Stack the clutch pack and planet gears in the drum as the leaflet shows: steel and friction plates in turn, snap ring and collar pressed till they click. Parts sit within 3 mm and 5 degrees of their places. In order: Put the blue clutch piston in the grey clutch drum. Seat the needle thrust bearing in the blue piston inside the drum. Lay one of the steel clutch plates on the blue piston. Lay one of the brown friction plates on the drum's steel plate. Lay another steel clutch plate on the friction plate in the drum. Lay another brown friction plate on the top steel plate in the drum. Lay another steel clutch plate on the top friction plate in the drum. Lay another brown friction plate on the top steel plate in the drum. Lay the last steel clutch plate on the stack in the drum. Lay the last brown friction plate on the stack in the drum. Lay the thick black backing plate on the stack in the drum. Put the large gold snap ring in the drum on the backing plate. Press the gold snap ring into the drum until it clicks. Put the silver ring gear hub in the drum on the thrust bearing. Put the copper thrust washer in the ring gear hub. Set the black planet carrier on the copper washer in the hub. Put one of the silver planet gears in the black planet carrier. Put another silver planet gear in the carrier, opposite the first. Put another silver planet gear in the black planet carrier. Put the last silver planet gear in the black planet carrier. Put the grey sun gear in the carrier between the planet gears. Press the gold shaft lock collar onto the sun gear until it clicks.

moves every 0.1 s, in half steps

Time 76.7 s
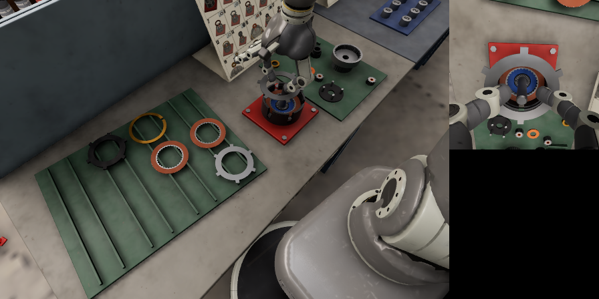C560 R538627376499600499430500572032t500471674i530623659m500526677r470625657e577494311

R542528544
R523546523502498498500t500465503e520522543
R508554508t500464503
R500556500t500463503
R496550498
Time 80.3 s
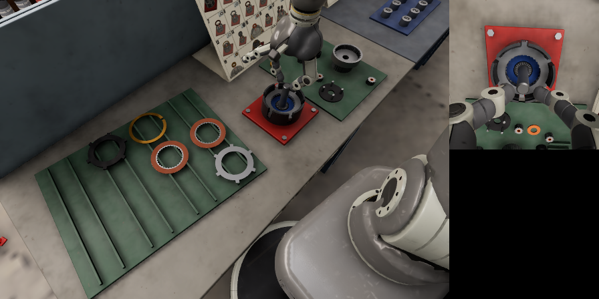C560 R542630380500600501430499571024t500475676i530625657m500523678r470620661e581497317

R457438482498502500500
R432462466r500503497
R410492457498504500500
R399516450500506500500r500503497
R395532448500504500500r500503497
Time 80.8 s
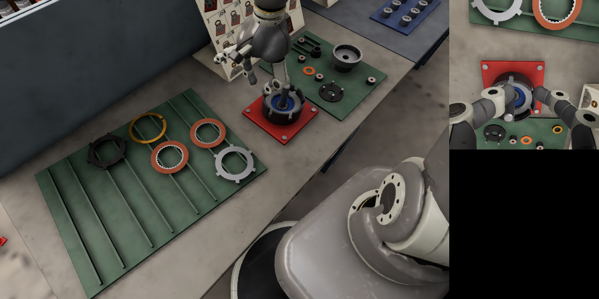C560 R520626369501600500432500574024t500475676i530625657m500523678r470617663e572494311

R397536448500504502500r500503497e466518542
R397538448500504502500
R399540450500504502500r500505496
R397540450500504502500r500506495
R397538448500504502500
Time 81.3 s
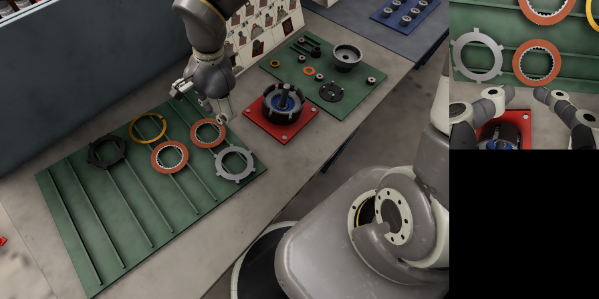C560 R491637354501600500436501577024t500475676i530625657m500523678r470618663e559500323

R397538448500504502500r500505496
R399540448502504502500r500505496e426536530
R402544453502504502500r500505496
R412546457500504502500t500504500m500496500r500503497
R438542469t500503499i500499501m500495499
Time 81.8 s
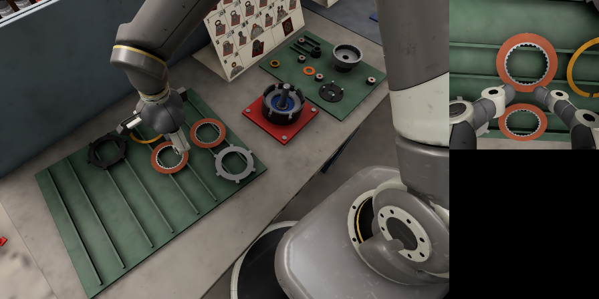C560 R467648342501600499439501579023t500476676i530625657m500522678r470623659e537511331

R463534482502502502500t500511496i500494505m500483494r500498501
R484518493t500502499i500500501m500496499r500501499
Rt500510497i500496503m500486495r500496503
Rt500497502i500503497m500507503r500503498
Rt500502500i500500501m500496499r500499501
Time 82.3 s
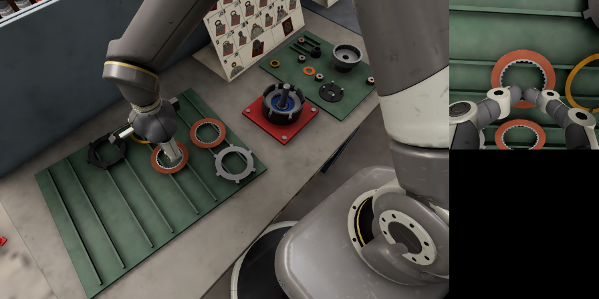C560 R462653340500600500439500580005t500483674i530622659m500511675r470623658e531514331

R500502500t500495503i500504497m500510504r500503498
R500516500
R502532502r500504496
R502534502r500503497
R500528500t500496500m500504500
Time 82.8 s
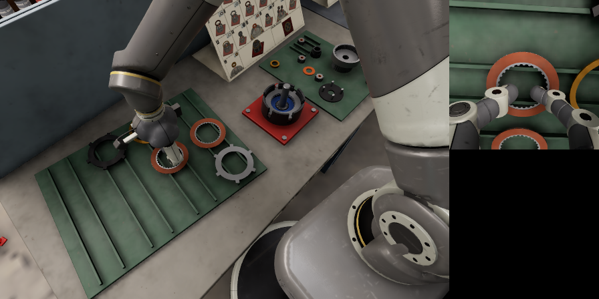C560 R462659340500600500439500580015t500480676i530625657m500518678r470622659e529517333

R500514500t500488500m500512500r500504497
R498504502t500488500m500512500
Rr500502498
R500502502t500492500m500510501
Rt500491501m500511502
R500500502t500491501m500513503
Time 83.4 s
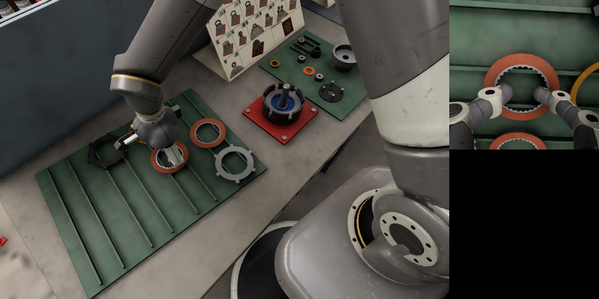C560 R461660340500600500439499580028t500472675i530625657m500523676r470625657e528518334

R500500502498500500500t500490501m500515503
R500502502t500489501m500516503
R500500502m500518504
R500496500t500488502m500520504
R500492500t500487502m500522504
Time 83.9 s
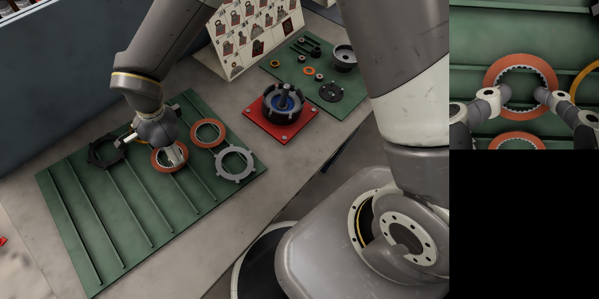C560 R461660341500600500439500580029t500471674i530625657m500523676r470625657e528518334

R500486500t500486503m500523504
R500484500t500485503m500525504
R500486500t500484503m500526504
Rt500483503m500528504
Rm500530504
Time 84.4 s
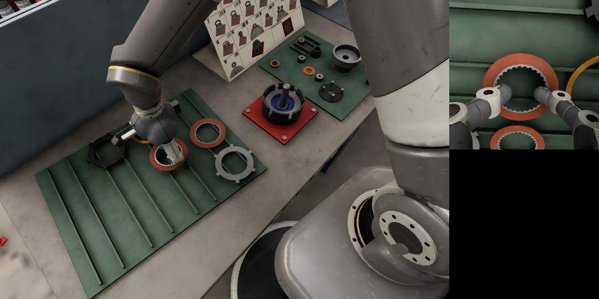C560 R461656341500600500439500580029t500471674i530625657m500523676r470625657e530516333

Rt500481504m500531505
Rm500533504
R502496502t500479504m500534504
R514484507t500478504m500536504
R529470514t500477504m500537504
R557458525500502500500t500476504m500539504e558468493
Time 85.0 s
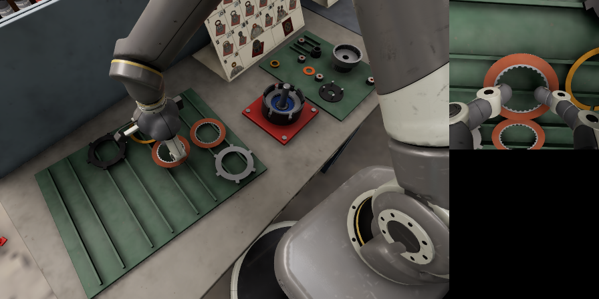C560 R464653342500600500439500580029t500472675i530625657m500524676r470625657e533514332

R578454538t500475503m500540503
R594458547500502500500t500474503m500542503
R598460547t500473503m500543503
R598462547498504498500m500544503
R599462549t500472503m500546502
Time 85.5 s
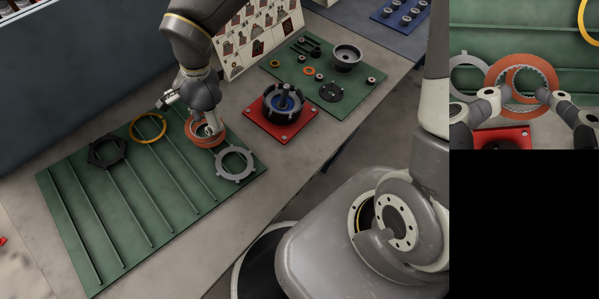C560 R486642353499600500441499580029t500472675i530625657m500524677r470625657e554503326

R599464549500504498500t500471503m500547502e568474472
R599464549m500549502
R600464547t500470502m500550501
R600462547498504498500t500469502m500551501
R600466547m500553500
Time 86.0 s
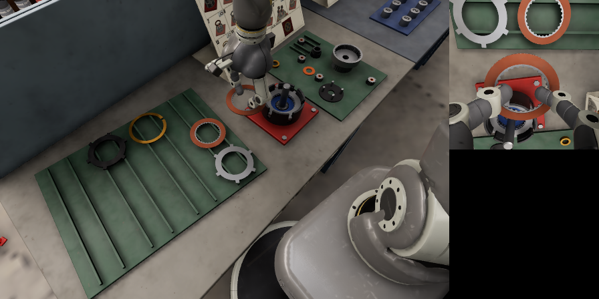C560 R517631368499600500444500583029t500472674i530625657m500525677r470625657e570496316

R599472549t500468502m500554500
R596484547500504500500t500467503
R586498543t500466503
R561522529500502498500t500465503e527512521
R535542518t500464503
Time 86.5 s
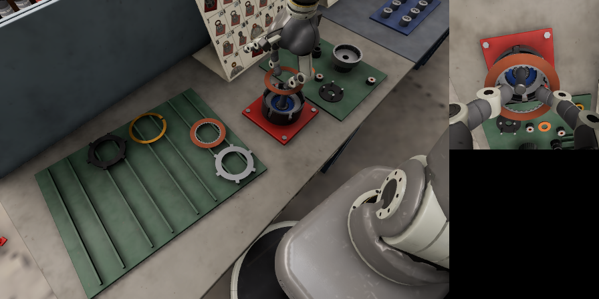C560 R541629380499600500445500584029t500473674i530625657m500525677r470625657e579496315

R514554509
R502556502t500463503
R500552498t500462503
R500542498
R498524500t500461503
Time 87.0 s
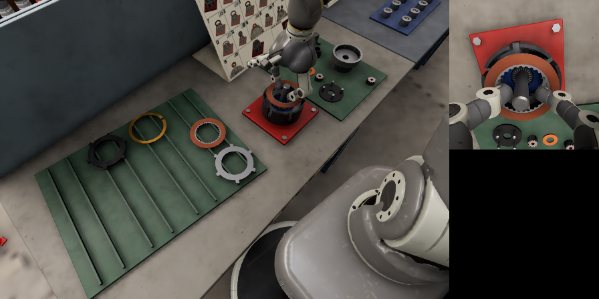C560 R543642381500600500446500584029t500472674i530625657m500525677r470625657e580502325

hold
Rt500460502
hold
Rt500459502
hold
R500500498
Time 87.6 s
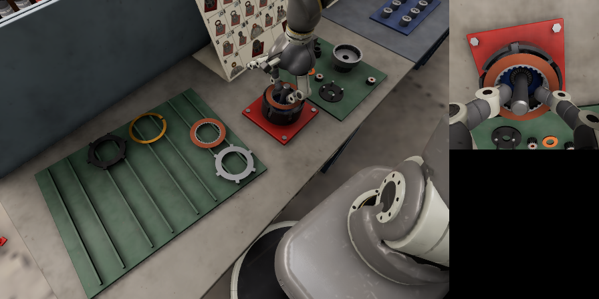C560 R542644381500600500446500584029t500471674i530625657m500524676r470625657e580502326

R502502496
R502504498
R502508498t500459503
R500512498
R500514500
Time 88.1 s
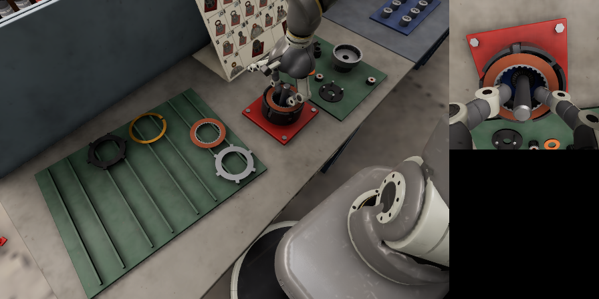C560 R543647380500600500446500584029t500471674i530625657m500523676r470625657e580503327

R500514500t500459502
R500516500
R500516500t500487504m500519505
R500518498t500498502m500505503
Rt500501502m500501502
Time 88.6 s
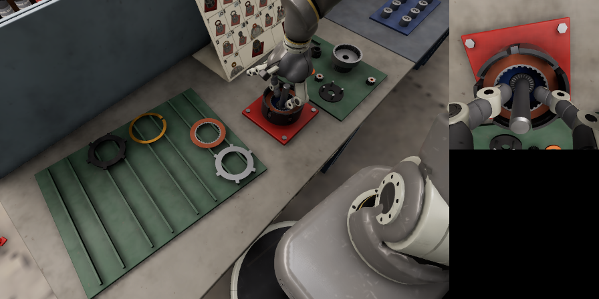C560 R542650381500600500445500584028t500472675i530625657m500523677r470625657e579505330

R502502496t500503501m500499501
R502502496t500504501m500498501
R502504498t500506498i500498501m500489496r500498502
Rt500516494i500495504m500474489r500493506
Rt500501500i500500499m500501500r500500499
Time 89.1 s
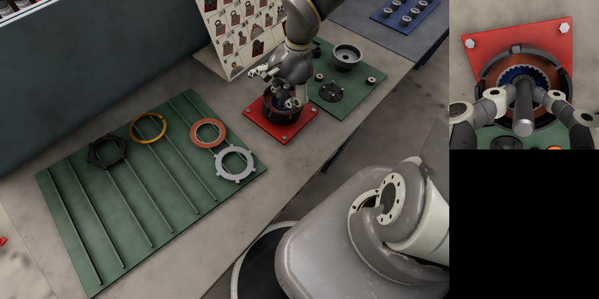C560 R543651380500600500446500584015t500479674i530622659m500517676r470621660e580505330

Ri500502498m500505502r500502498
Rt500497502
Rm500504502
R500494500m500501501
R500476500
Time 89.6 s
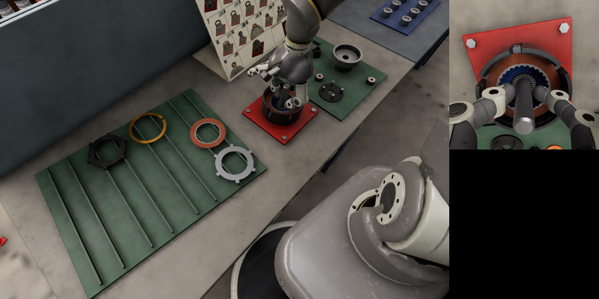C560 R543650380500600500445500584024t500476676i530624657m500523679r470625657e580504329

R500454500m500499500
R500434500e509474452
R500426498e507472446
R498434496
R487452485498498500500
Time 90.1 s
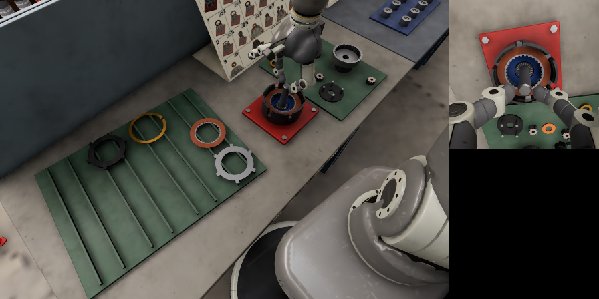C560 R542632379500600501445499584023t500476676i530624657m500522679r470625657e580497317

R470476466
R455496446500498500500
R442516429500496500500
R434530418498496500500
R432538416498496500500
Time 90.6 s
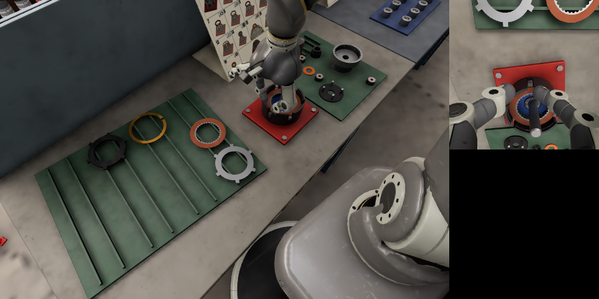C560 R528635361500600500443500582023t500476676i530624657m500522679r470625657e573494310

R434540418500496500500
R434542418500496502500e469506518
R434544420500496502500e467510526
R440546425
R448546433500496502500t500502499m500497499
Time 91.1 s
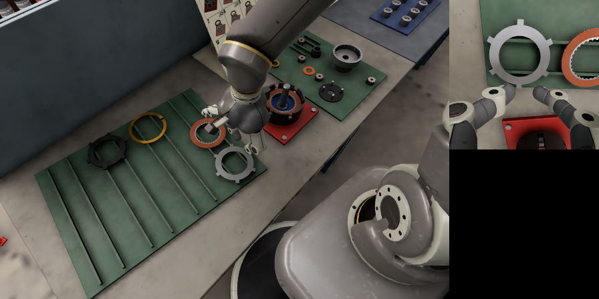C560 R510648339500600501440500580023t500476676i530624657m500522679r470625657e562496315

R464540456t500506498i500498502m500490497r500497503
R481530475t500502499i500500501m500497499r500500501
R493514490t500507498i500497503m500490497r500496503
Rt500500501i500501499m500503501r500501499
Ri500501499r500502498
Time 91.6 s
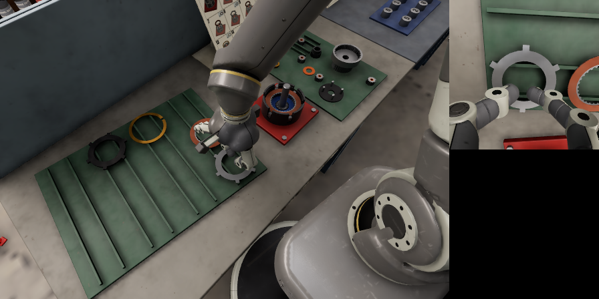C560 R506653334500600501439499580011t500481675i530623658m500515677r470620661e555499319

Rr500503497
R500506502r500505496
R500520504498500500500
R500532504
R500534502
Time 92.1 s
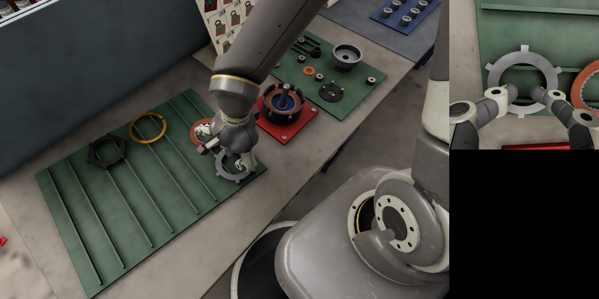C560 R506658335500600499439500580016t500479676i530625657m500519678r470623658e552501323

R498526500t500494500m500506500r500502498
Rt500486500m500514500
R500502502
Rm500510501
R500500502t500492501m500510502
R498502502t500491501m500512502
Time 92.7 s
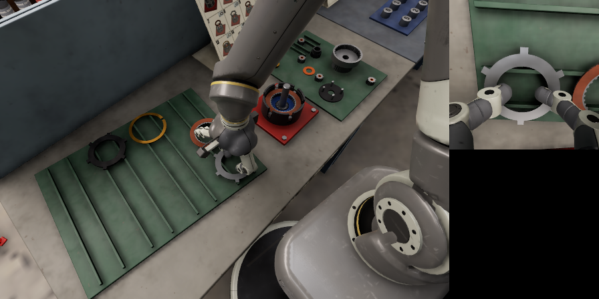C560 R506660335500600500439500579030t500471675i530625657m500525676r470623659e550503325

R498502502t500490501m500514502
R498502502t500490501m500515503
R498500502t500489501m500517503
R500498502t500489502m500519504
R500496500t500488502m500521504
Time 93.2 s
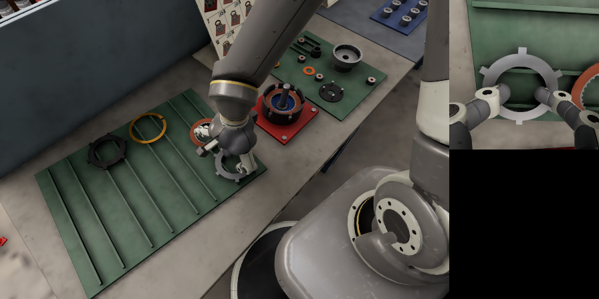C560 R506660336499600500439500580032t500469674i530625657m500524676r470623659e550503325

R500490500m500522504
R500486500t500486502m500524504
R500486500t500485503m500525505
R500488500m500527504
Rt500483503m500528504
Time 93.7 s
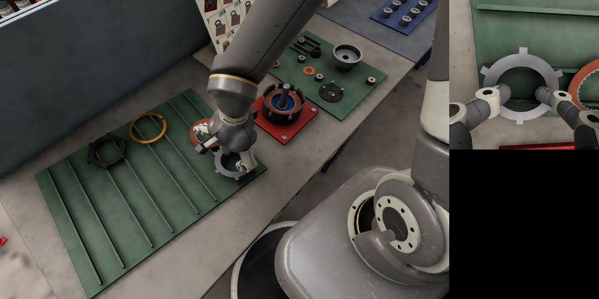C560 R506657336500600500439500579032t500470674i530625657m500525677r470623659e552501323

Rt500482503m500530504
Rt500481503m500531504
Rt500480504m500532504
Rt500479504m500534504
R504490504t500478503m500535503
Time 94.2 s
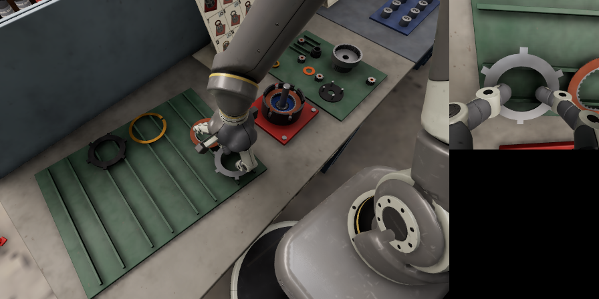C560 R506657336500600500439500580032t500471675i530625657m500526677r470623659e552501323

R511472513500498500500t500476503m500537503
R524456529t500475503m500538503
R541444550500496500500t500474503m500539502e548474461
R553438565500494500500t500473503m500540502e551474455
R558436571500494500500t500472503m500542502e550480459
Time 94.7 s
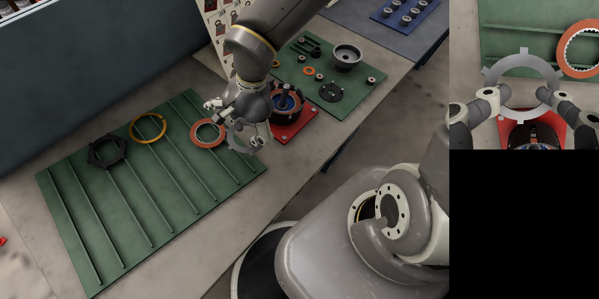C560 R516642348499600500436499577032t500471675i530625657m500526677r470623659e563495314

R564436576500494498500t500471503m500543502e544484464
R566436580500494498500m500544502
R564440580498492498500t500470502m500546501
R566446582500492498500t500469502m500547501
R566460580500494500500m500548501
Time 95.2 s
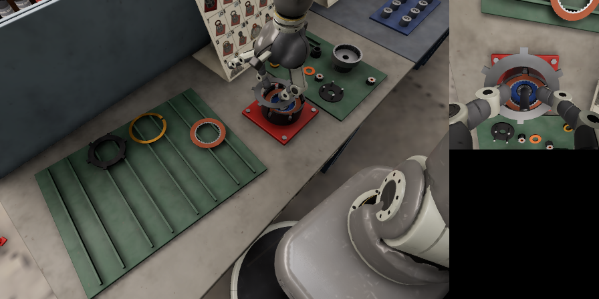C560 R534626370500600500431500572032t500471674i530625657m500526677r470623659e573492307

R556484567500496500500t500468502m500550500
R543514550500496498500m500551500
R526538531t500467503m500552500
R511554517t500466502m500554499
R504560504
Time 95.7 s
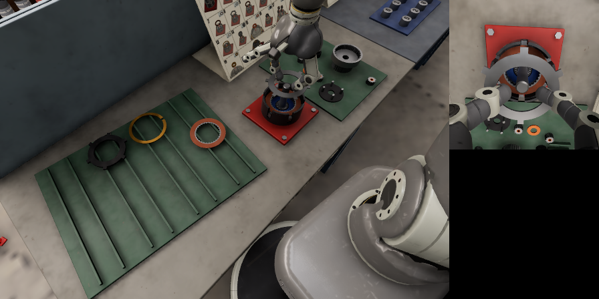C560 R543634381500600499430501571032t500471674i530625657m500526677r470623659e579497317

R498558500t500465502e508524542
R498552498t500464502
R500540498502498500500
Rt500463502
R498502500
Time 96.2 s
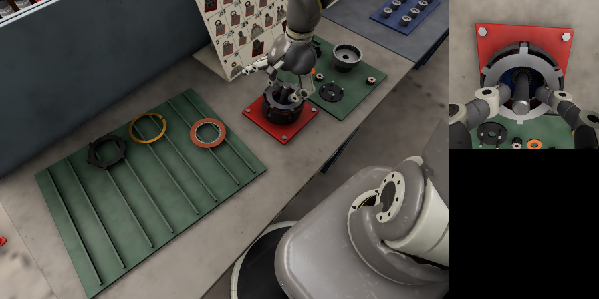C560 R542644381500600500429500570032t500470674i530625657m500525677r470623659e580502326

Rt500463502
Rt500462502
hold
R500500498t500461502
R500504498500502500500
R500508500
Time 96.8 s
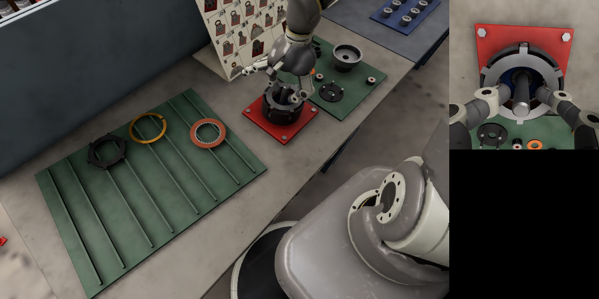C560 R542645380500600500429500571032t500470674i530625657m500525677r470623659e580502326

R500512500t500460502
R500514500
R500514500m500555500
R500514500t500460502
R500512500t500489504m500516505r500502498
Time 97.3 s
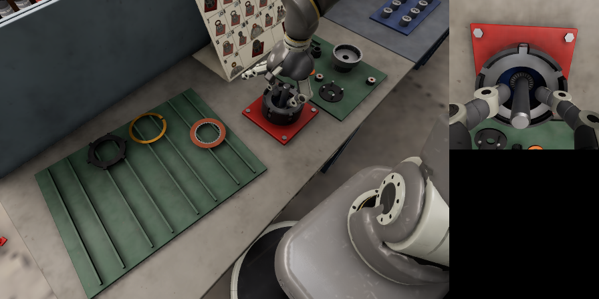C560 R542649381500600500430500571032t500469674i530625657m500525676r470623659e579504329

R500508498t500498503m500503503
Rt500501502m500500502
R502502498t500504501m500499501
Rt500503499m500496499
R502502498t500514495i500495504m500479492r500499500
